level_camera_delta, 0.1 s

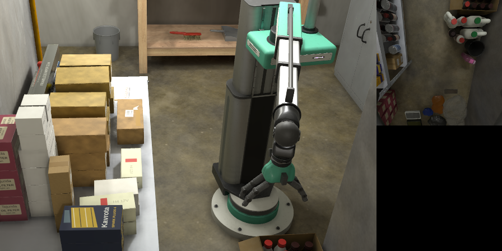R 304 989 1074, -1 100 -1, 99 1 17, 126, tips 18 -95 132, 18 95 133, -18 95 133, -18 -95 133. Camera 1962, 2 56 83, 100 -4 0

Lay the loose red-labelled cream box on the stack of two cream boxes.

R484500503497526503500t500504503i500493504m500493504r500507504
